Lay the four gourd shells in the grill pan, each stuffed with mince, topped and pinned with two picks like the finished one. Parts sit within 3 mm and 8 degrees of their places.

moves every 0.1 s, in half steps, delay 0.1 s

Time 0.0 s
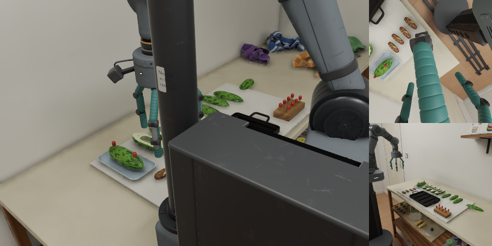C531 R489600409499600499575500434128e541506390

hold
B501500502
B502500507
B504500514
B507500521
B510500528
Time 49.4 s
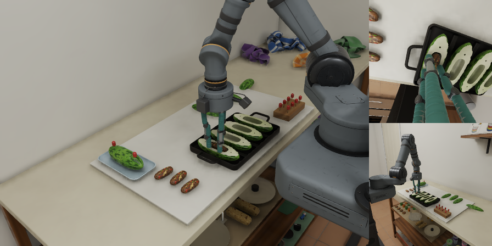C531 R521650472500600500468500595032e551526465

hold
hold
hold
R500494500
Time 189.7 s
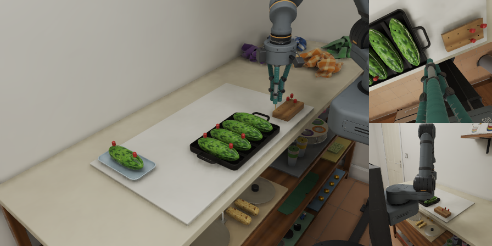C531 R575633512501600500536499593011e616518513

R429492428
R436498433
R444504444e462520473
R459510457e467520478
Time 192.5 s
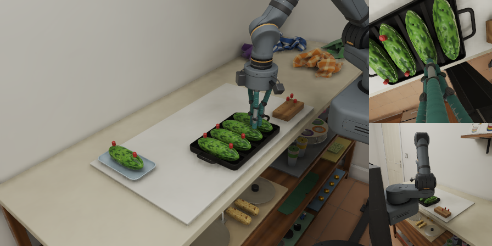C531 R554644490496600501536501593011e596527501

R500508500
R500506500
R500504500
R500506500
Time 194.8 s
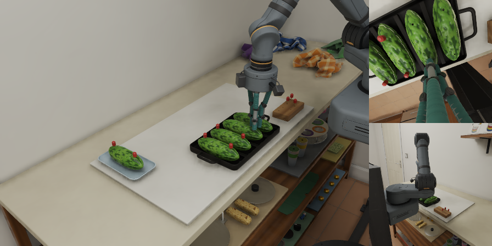C531 R554645490496600500536501593011e595528501

R500502500
hold
hold
R500500500500500500510
hold
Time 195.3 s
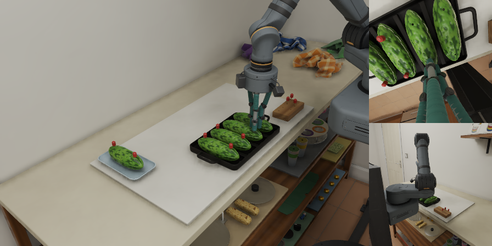C531 R554645490496600500536501593011e595528501

hold
hold
R500498500
R500482500
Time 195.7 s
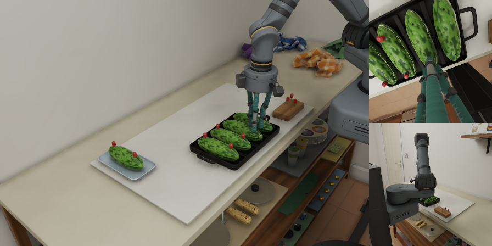C531 R554645490496600500536501593021e595528501

R503466504
R512456518
R525456534
R541464555500500498500
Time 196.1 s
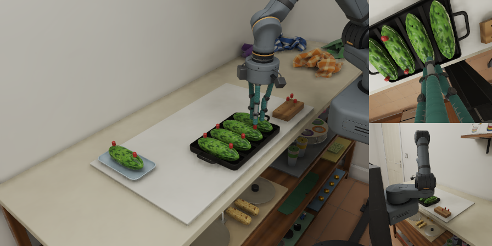C531 R556638493496600500536501593021e599525502

R555478573
R561490580
R561496582500500498500
R561498582
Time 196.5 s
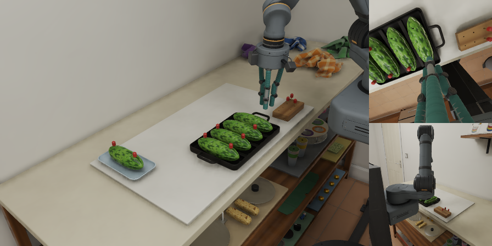C531 R567634508496600500536501593021e611519510

R561500580501500496500
R561502580
R559502580
R559506582502500498500
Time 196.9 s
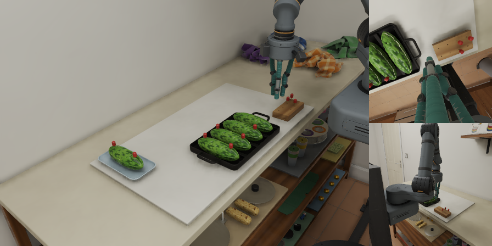C531 R580634525498600500536501593021e621518517

R560512578
R550522566501500496500
R539530552
R520530531
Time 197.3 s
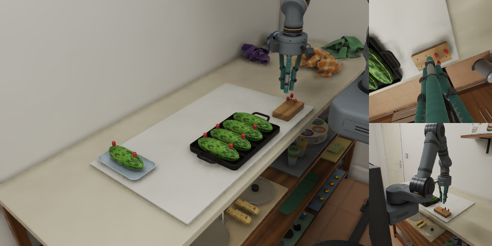C531 R591636540499600500536501593021e626518524

R509524513
R503514504
hold
hold
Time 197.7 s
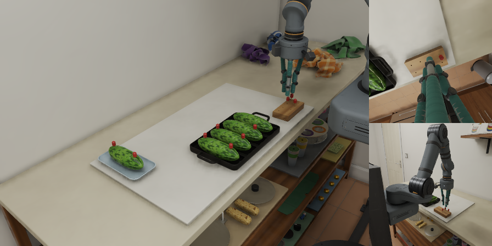C531 R593642544500600500536500593021e625520528

hold
R502506498
R504514497
R504518499e493514505
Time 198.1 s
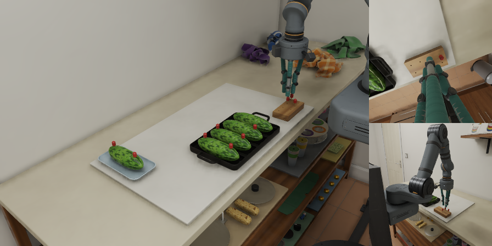C531 R594642544500600500536500593021e625521528

R500520500e493516505
R500520500
R500520500
R500516500
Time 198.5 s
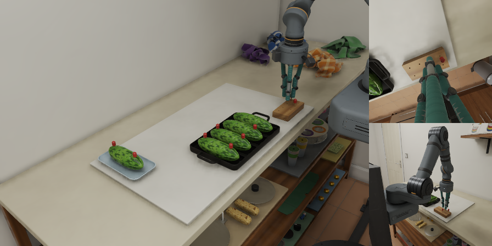C531 R594647544500600501536500593021e623523529

R498510500
R500504500
hold
hold
R500500500498500500487
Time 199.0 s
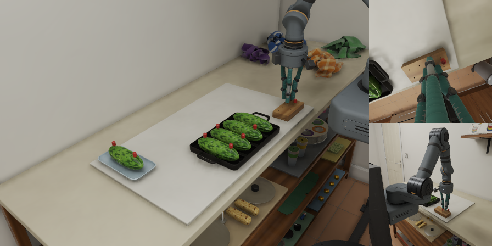C531 R594649544500600501536500593021e621524529

hold
hold
hold
hold
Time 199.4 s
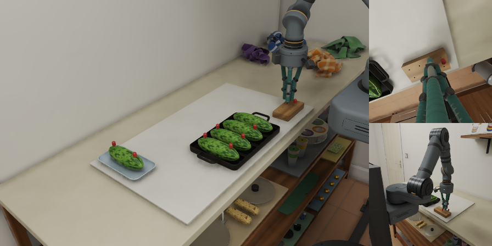C531 R594649544500600500536500593012e621525530

hold
R500500500500500500496
hold
R500494500
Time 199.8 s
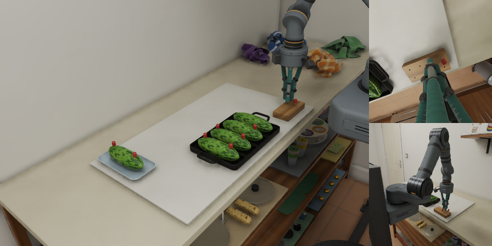C531 R594649544500600500536500593011e621525530

R500482500
R500470500
R500460500
R488458492
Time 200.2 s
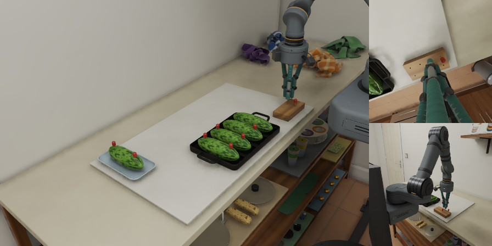C531 R594646544499600500536500593010e624523529

R468462480
R445470468502500498500
R426478455
R417484449
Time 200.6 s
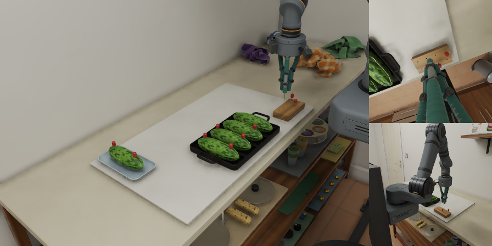C531 R588637540500600500536500593010e624519525

R414488448
R414490448
R414490448
R414490448
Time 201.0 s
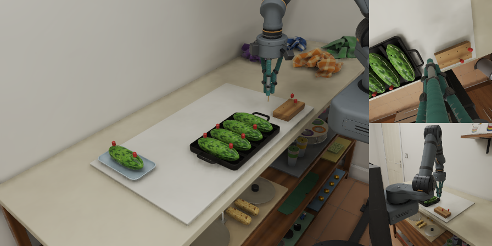C531 R570634529501600500536499593010e612520520

R414490448
R414492448
R414494448
R421500452
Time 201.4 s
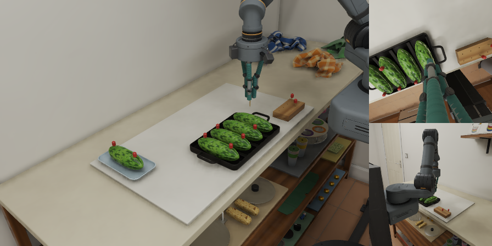C531 R552632517501600500536500593010e598523515

R433506458e453528479
R451512469e466526484
R472516481e478516490
R486514492
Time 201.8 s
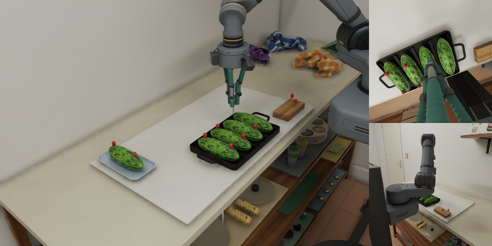C531 R538632508501600500536499593010e587529510

R496508499500500502500
hold
hold
hold
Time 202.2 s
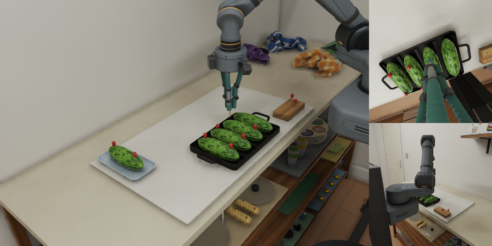C531 R535635507500600500536500593010e585530510

R500504500
R498508500
R498510500
R500510498
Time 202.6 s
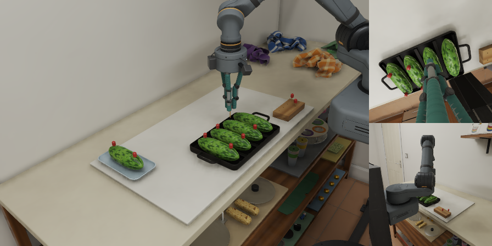C531 R535636507500600500536500593010e585530510

R500510500
R500510500
R500510500
R500512500
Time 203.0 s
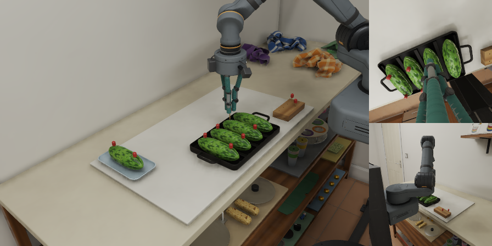C531 R535637507500600500536500593010e584531510

R500512500
R500510500
R500510500
R500510500
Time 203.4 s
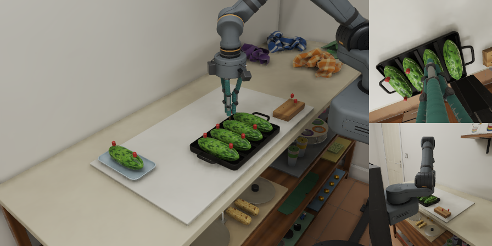C531 R535640507500600500536500593010e583532509

R500510500
R500510500
R500510500
R500510500
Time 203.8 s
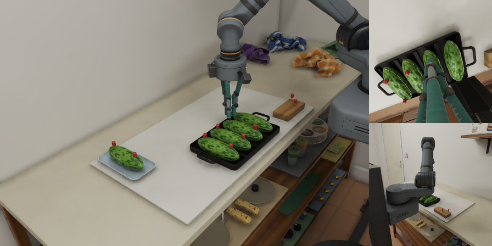C531 R535642507500600500536500593010e582533509

R500510500
R500508500
R500506500
R500504500
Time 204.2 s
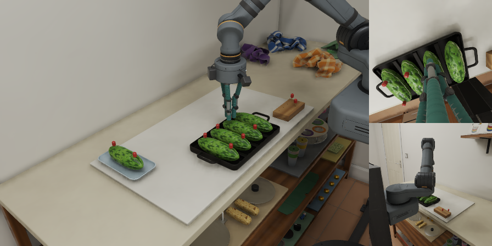C531 R535644507500600500536500593010e581534509

R500506500
R500506500
R500506500
R500508500
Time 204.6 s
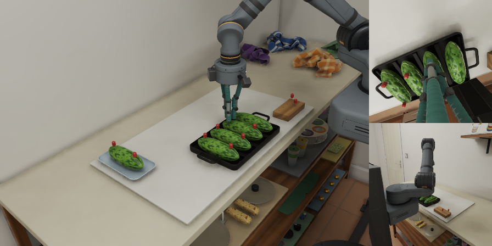C531 R535645507500600500536500593010e581535509

R502510500
R502510500
R500500500
hold
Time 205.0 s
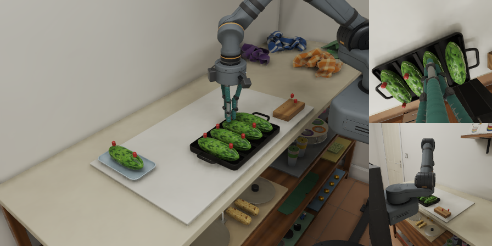C531 R535646507500600500536500593010e581535509

hold
R500502500
hold
hold
R500498500
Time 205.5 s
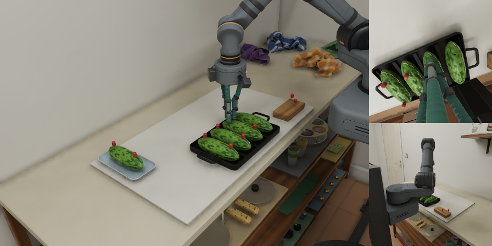C531 R535645507500600500536500593010e581535509

R500494500
R500494500
hold
hold
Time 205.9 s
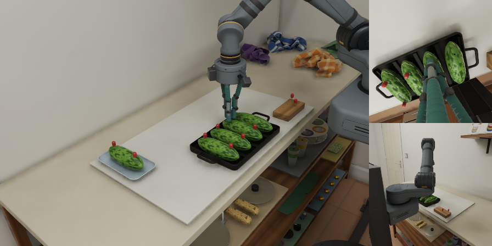C531 R535645507500600500536500593010e581534509

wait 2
R500502500
R500506500
R500506500
hold
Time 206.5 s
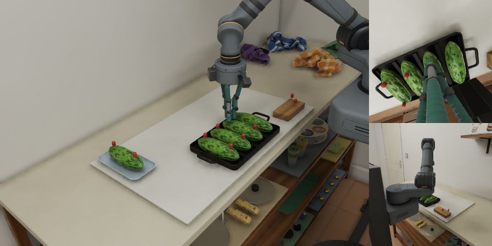C531 R535645507500600500536500593010e581535509

hold
hold
R500502500500500500510
hold
hold
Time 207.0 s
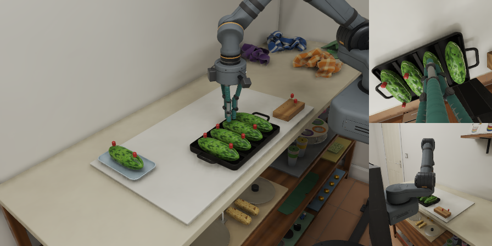C531 R535645507500600500536500593012e581535509

hold
R500490500
R500474500
R509458504
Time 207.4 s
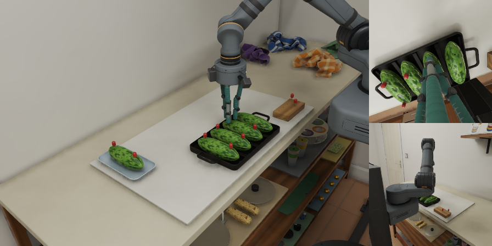C531 R535646507500600500536500593021e581535509

R527446513
R554448526
R579464538
R595480547
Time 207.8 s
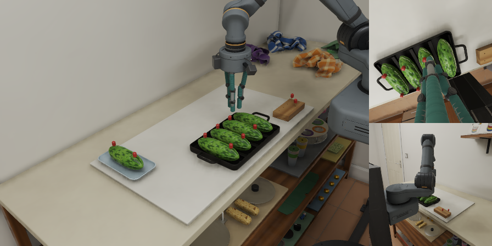C531 R541635510499600500536500593021e590528511

R601492549
R601498547
R601500547
R601500549
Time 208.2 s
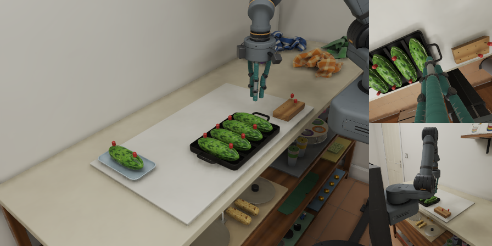C531 R559632519499600500536500593021e608521516

R601500549
R601504547
R601510547
R590520542
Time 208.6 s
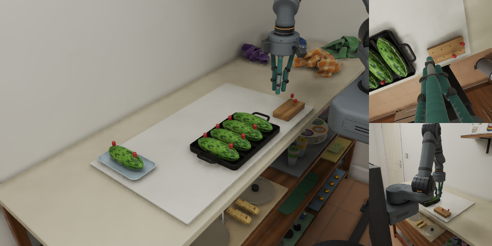C531 R583632531499600500536500593021e624517520

R570532533
R547538523500500498500
R523534512
R507522505
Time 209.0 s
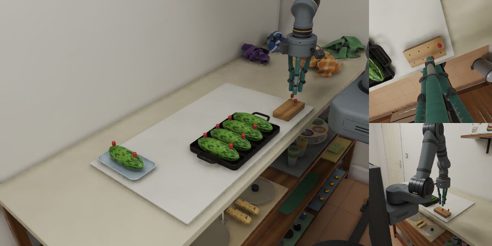C531 R599639538499600500536500593021e631517523

R502510502
hold
R500500500
hold
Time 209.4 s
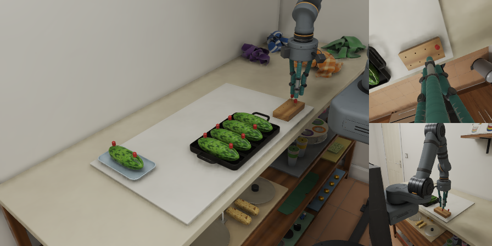C531 R600642539500600500536500593021e629518524

R498502498e500508500
R497508496
R500514498
R500518498
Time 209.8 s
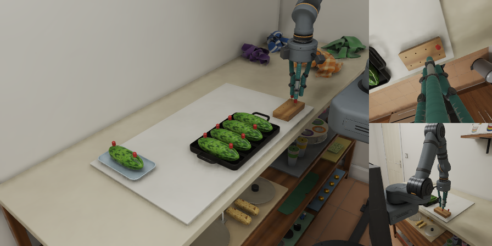C531 R600643538500600500536500593021e629519524

R498520500
R500520500
R500518500
R500514500
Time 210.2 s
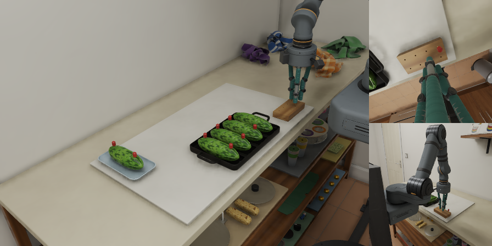C531 R600647538500600500536500593021e626521526

hold
R500502500
hold
hold
R500500500500500500488
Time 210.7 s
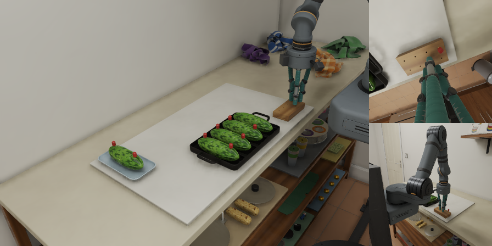C531 R600648538500600500536500593021e624522527

hold
hold
hold
R500500500500500500495
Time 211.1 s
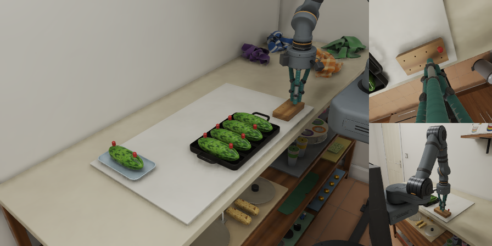C531 R600648538500600500536500593011e624522526

hold
hold
R500500500500500500504
R500494500
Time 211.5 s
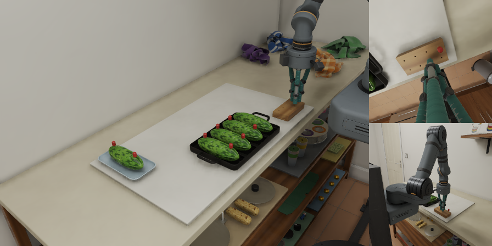C531 R600648538500600500536500593010e624522526

R500484500
R500470500
R500460500
R490458490
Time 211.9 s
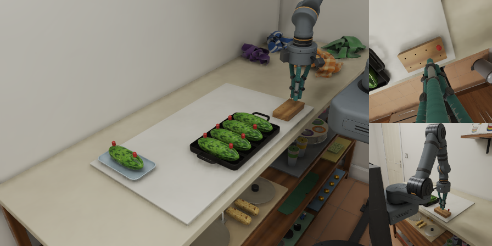C531 R600645538500600500536500593011e627520525

R472460473
R452466454500500498500
R435474439
R427480431
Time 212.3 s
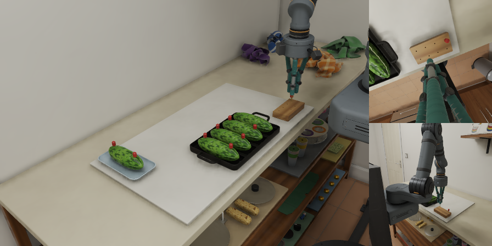C531 R593636531500600501536500593011e629517520

R427484427
R427486427
R427490427
R432496432
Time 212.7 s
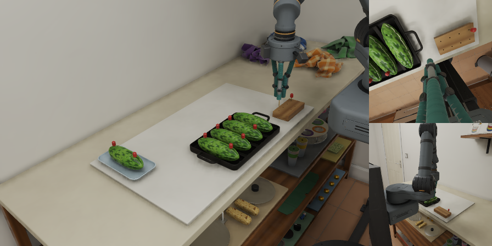C531 R577632516501600500536499593011e620517515

R441502440
R457508456
R475516474
R487516488e489516494
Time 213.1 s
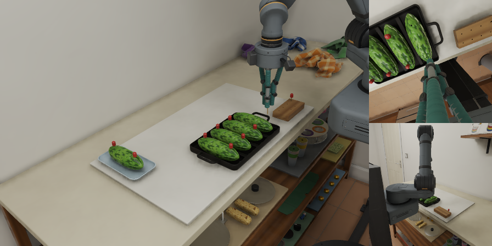C531 R566633504501600500536499593011e609519509

Re500510498
hold
hold
hold
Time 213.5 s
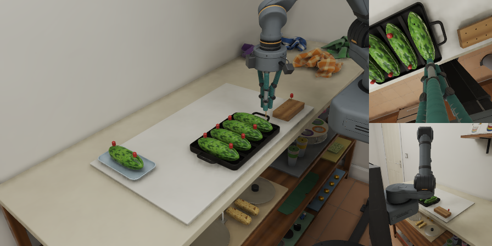C531 R565635503500600500536500593011e607521509

R500502500500500502500
R500506500499500506500
R500510500500500508500
R502510500
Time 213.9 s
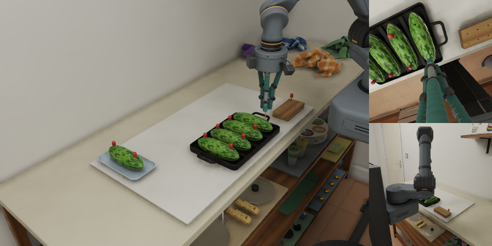C531 R565635503498600500536501593011e608521509

R500510500
R500512500
R500512500
R500510500
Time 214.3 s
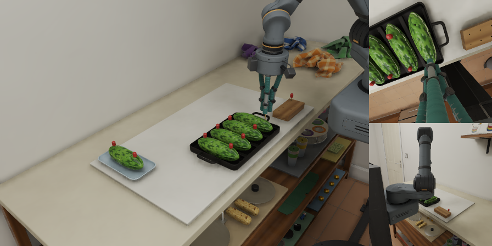C531 R565638503496600500536502593011e608521508

R500510500
R500510500
R500510500
R500510500
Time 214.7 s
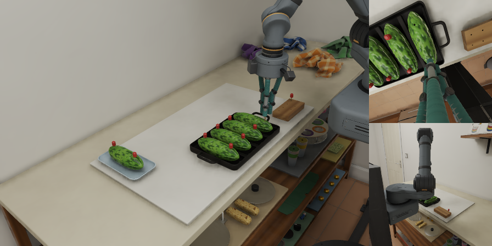C531 R565640503496600500536502593011e606522508

R500512500
R500510500
R500510500
R500510500
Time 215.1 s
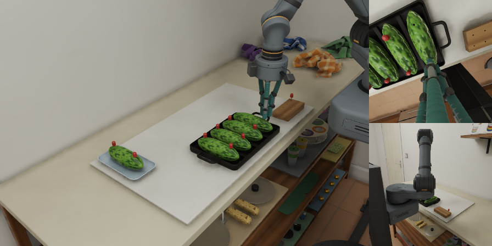C531 R565642503496600500536501593011e605523508

R500510500
R500508500
R500506500
R500506500
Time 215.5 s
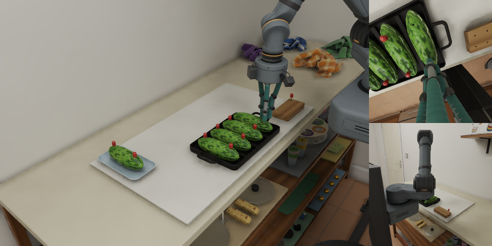C531 R565644503496600500536501593011e604524508

R500506500
R500506500
R500508500
R500510500
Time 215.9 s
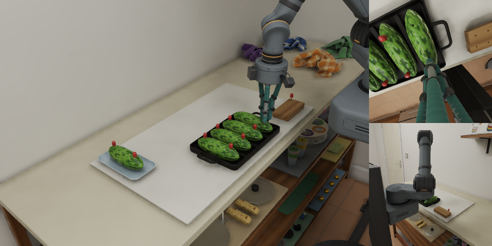C531 R565645503496600500536502593011e603525508

R498510500
R498500502
hold
hold
